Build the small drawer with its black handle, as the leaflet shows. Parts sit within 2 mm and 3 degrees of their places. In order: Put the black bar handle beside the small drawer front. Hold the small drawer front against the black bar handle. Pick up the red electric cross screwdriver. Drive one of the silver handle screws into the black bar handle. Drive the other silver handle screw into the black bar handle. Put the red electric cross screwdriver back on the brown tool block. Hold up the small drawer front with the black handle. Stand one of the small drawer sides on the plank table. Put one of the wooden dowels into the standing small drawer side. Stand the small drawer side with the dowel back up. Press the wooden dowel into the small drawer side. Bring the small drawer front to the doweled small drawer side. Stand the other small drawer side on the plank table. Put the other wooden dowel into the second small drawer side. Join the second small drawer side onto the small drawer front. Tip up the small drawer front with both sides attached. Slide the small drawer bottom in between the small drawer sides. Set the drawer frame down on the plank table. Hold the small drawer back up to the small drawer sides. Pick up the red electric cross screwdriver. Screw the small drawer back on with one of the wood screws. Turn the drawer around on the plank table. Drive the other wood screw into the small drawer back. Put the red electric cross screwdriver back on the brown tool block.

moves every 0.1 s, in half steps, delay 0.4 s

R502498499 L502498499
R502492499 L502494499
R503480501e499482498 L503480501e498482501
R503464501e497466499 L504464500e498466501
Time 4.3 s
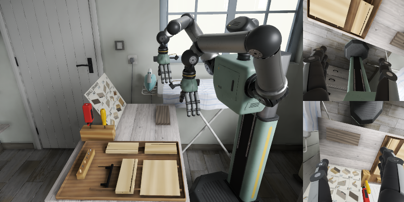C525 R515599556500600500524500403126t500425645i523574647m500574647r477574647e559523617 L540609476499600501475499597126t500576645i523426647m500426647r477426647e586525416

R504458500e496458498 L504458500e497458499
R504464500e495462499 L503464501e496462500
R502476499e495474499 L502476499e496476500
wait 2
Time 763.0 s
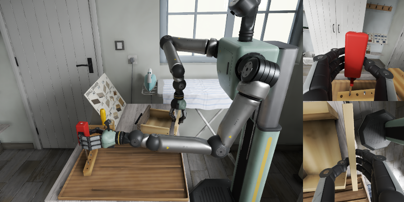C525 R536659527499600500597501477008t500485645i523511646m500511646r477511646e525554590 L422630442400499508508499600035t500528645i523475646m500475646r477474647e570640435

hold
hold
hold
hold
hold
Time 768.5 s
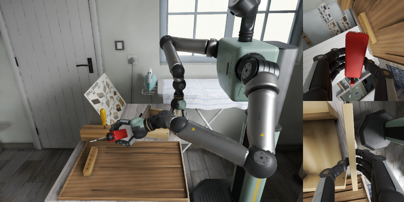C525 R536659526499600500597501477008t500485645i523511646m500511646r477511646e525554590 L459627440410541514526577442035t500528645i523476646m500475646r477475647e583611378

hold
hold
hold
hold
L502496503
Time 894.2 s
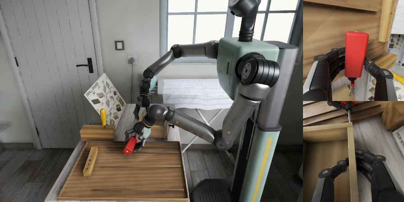C525 R479665539489577437402503521008t500485643i523511646m500511646r477511646e544574622 L469665475443582503419444516035t500528645i523475646m500475646r477475646e581645452

hold
hold
hold
hold
hold
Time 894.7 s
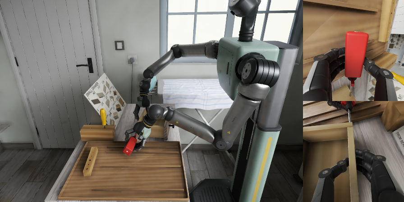C525 R479665539489577437402503521008t500485643i523511646m500511646r477511646e544574622 L469665475443582503419444516035t500528645i523475646m500475646r477475646e581645452

hold
hold
hold
hold
hold
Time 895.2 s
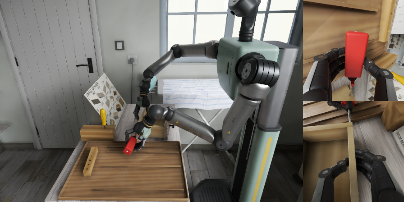C525 R479665539489577437402503521008t500485643i523511646m500511646r477511646e544574622 L469665475443582503419444516035t500528645i523475646m500475646r477475646e581645452

hold
hold
hold
hold
L506496517
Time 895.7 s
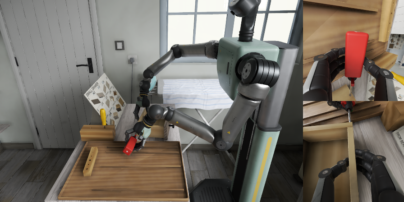C525 R479665539489577437402503521008t500485643i523511646m500511646r477511646e544574622 L469665475443582503419444516035t500528645i523475646m500475646r477475646e581645452

hold
hold
L507496519
hold
hold
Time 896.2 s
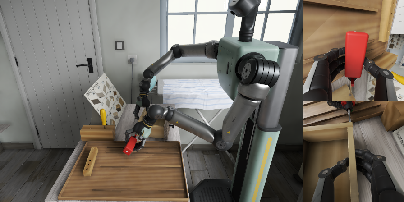C525 R479665539489577437402503521008t500485643i523511646m500511646r477511646e544574622 L469665475443582503419444516035t500528645i523475646m500475646r477475646e581645452

hold
L507496519
hold
L508496521
hold
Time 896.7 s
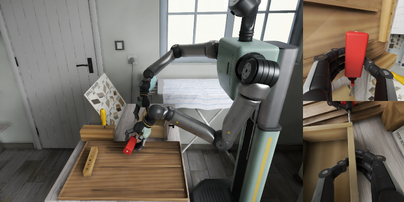C525 R479665539489577437402503521008t500485643i523511646m500511646r477511646e544574622 L469665475443582503419444516035t500528645i523475646m500475646r477475646e581645452

hold
hold
hold
hold
hold
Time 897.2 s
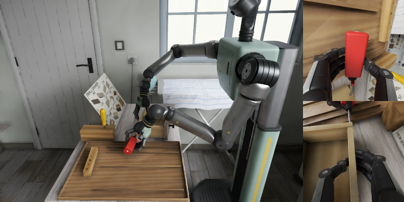C525 R479665539489577437402503521008t500485643i523511646m500511646r477511646e544574622 L469665475443582503419444516035t500528645i523475646m500475646r477475646e580645452

hold
hold
hold
hold
hold
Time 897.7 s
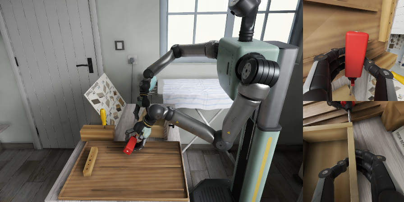C525 R479665539489577437402503521008t500485643i523511646m500511646r477511646e544574622 L469665475443582503419444516035t500528645i523475646m500475646r477475646e580645452

hold
hold
hold
hold
hold
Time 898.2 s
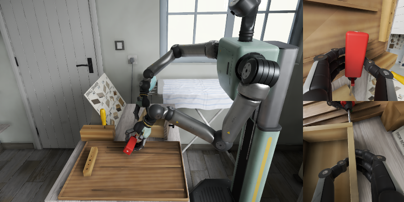C525 R479665539489577437402503521008t500485643i523511646m500511646r477511646e544574622 L469665475444582503419444516035t500528645i523475646m500475646r477475646e580645451

R501506478 L508496521
hold
hold
R500506477 L506496522
hold
hold
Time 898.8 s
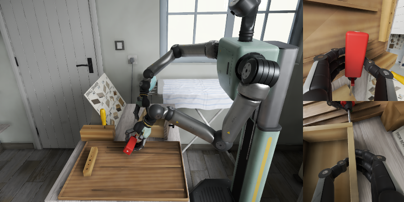C525 R479665539489577437402503521008t500485643i523511646m500511646r477511646e544574623 L469665475444582503419444516035t500528645i523475646m500475646r477475646e580645451

hold
L507498524
hold
L509496523
L510496524
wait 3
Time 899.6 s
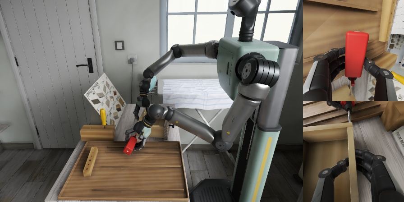C525 R479665539489577437402503521008t500485643i523511646m500511645r477511646e544574622 L469665475444583503419444516035t500528645i523475646m500475646r477475646e580645451

hold
R499504479 L507496519
R500502484 L507496515
R500500488 L505496509
R499498491 L505496504
R500496496 L504496500
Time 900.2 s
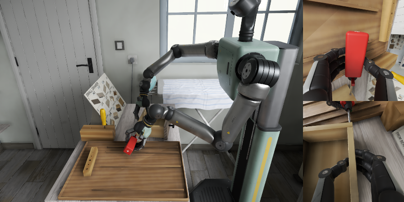C525 R479665540489577437402503521008t500485643i523511646m500511645r477511646e544574622 L469665475444583503419444516035t500528645i523475646m500475646r477475646e580645451

R499494498 L504496495
L503496489
R502494499 L501496483
L500496481
L500494481e502500503
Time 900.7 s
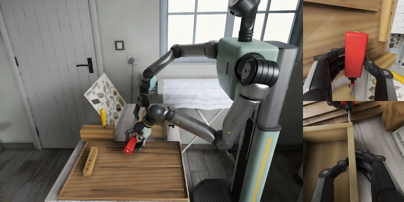C525 R479665540490577437402504520009t500484644i523511646m500511646r477511646e544574623 L469665475443582504419443516035t500528645i523475646m500475646r477475646e582645453

hold
L501496495
Lt500465483i500520493m500521493
hold
hold
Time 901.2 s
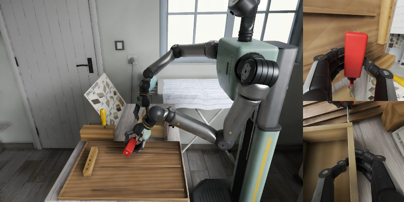C525 R479664540489577437402503520009t500484644i523511646m500511646r477511646e544574623 L469665471443582504420443517035t500527644i523474646m500474646r477474646e583645454

hold
Rt500517492i500490496m500491496r500490496
Rt500499500i500499500m500499500r500499500
R502496499i500501500m500501500r500501500
hold
Rt500501500i500501500m500501500r500501500
Rt500500499i500501500m500501500r500501500 L503498498
Rt500496500i500505500m500505500r500505500
Rt500490500i500512500m500511500r500511500
Rt500486501i500514500m500514500r500514500
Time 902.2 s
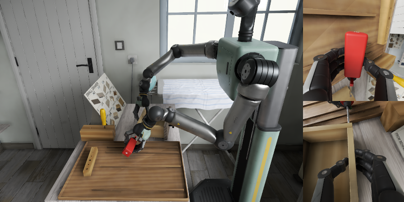C525 R479664540490577436402504520013t500482644i523513647m500513646r477513647e544574623 L468665471443582505420443517035t500527644i523475646m500474646r477474646e583645454

Ri500512500m500512500r500512500
Rt500494500
Rt500499500i500503500
hold
hold
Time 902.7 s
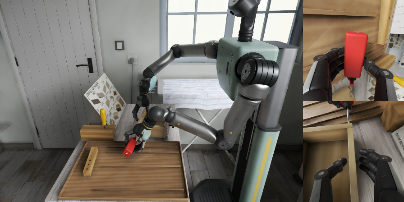C525 R479664540490577436402504520038t500470645i523526647m500526646r477526647e544574623 L469665471443582505420443517035t500527644i523475646m500474646r477474646e583645454

hold
hold
R501500497
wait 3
R504486507 L502484496
R506474517 L502472492
R507462526 L499458487
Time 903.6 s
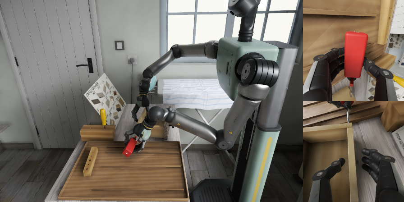C525 R478664539490577436402504520042t500469645i523529647m500529646r477529647e544574622 L469665471443582505420443517035t500527644i523475646m500474646r477474646e583645454

R507450531 L499452482
R506434529e520462521 L494450478495502503500
R509424527e518458522 L486452473490502506500
R514414524e525458522 L475458466482504513500
R522408522 L466462460475508517500
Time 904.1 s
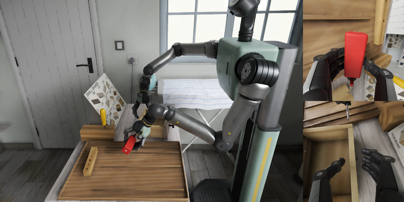C525 R479657545489576436402503520042t500469645i523529647m500529646r477529647e548570627 L468657468443582504420443517035t500527644i523475646m500474646r477474646e579644448

R538414524 L463464457472508519500
R554422528 L463466457473508521500e480490456
R565428531 L463466457471508522500e485490460
R573432533 L463466457470510520500e488488465
R576432534 L461462458471510522500t500465484r500522493
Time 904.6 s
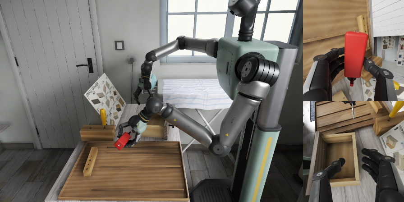C525 R485634553489577437402503521042t500469645i523529647m500529646r477529647e557559635 L460646459433574493428438532035t500527644i523475646m500474646r477474646e572641435

R577434535 L465464461473512521500
R577434535 L466464462472512519500
R573438533 L467464464472512519500
R559448525 L467464464473514521500e502492468
R543462516 L468466463473516521500
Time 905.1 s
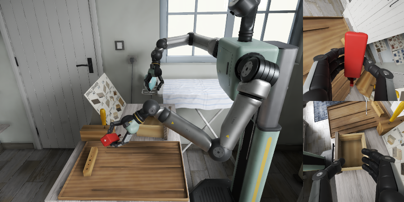C525 R504615562489577437402503521042t500469645i523529647m500529646r477529647e578556646 L448637447419555482445438556035t500527644i523475646m500474646r477474646e569638425

R523480507 L468466463472516519500
R507494500 L471466464474516518500
R502498499 L472466465473518516500
L477468465473520516500e504478453
L478466464474522515500
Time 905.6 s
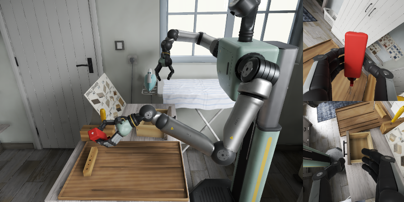C525 R518604569489577437402503521042t500469645i523529647m500529646r477529647e592557650 L438627438408534481464448578035t500527644i523475646m500474646r477474646e570635416

L480468463474522515500
L484468461476522514500
L487466459475524513500
L489464455475524513500e500456442
L493466453477526512500
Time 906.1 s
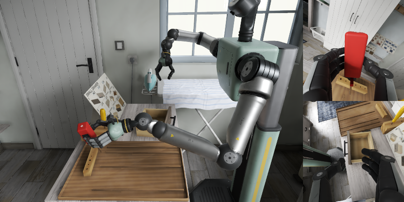C525 R518603569490577437402504520042t500469645i523529647m500529646r477529647e592556650 L430618429402517492487467594035t500527644i523475646m500474646r477474646e571629404

L499466447477528509500
L503466440476528507500
L510464431478528506500
L517466424481530504500
L528468418485530502500
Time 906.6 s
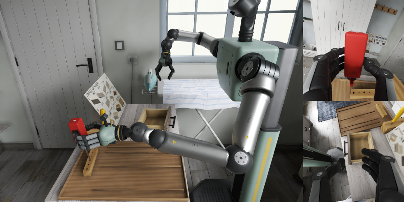C525 R518604569490577437402504520042t500469645i523529647m500529646r477529647e592556650 L427609417401507514513490599035t500527644i523475646m500474646r477474646e572618389

L535470411487528501500
L543474409490526499500e510432459
L548474406495526499500e507432465
L555478406497522499500
L560482410502518499500
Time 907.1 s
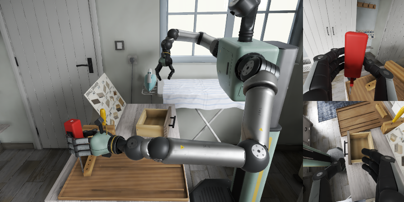C525 R518603568490577437402504520042t500469645i523529647m500529646r477529647e592556650 L433602397408508539540507591035t500527644i523475646m500474646r477474646e576601375

L564484412503516498500
L565486414506516499500
L568488419507512500500
L570490423510510501500
L576492424511510503500
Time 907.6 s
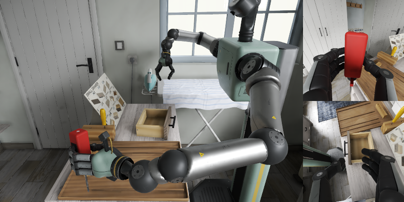C525 R518603568490577437402504520042t500469645i523529647m500529646r477529647e592556650 L448596372418509557557508582035t500527644i523475646m500474646r477474646e579586367

L573490428512506504500t500466485r500522492
L561494442511504503500
L545496462507504500500
L523496484503504501500
hold
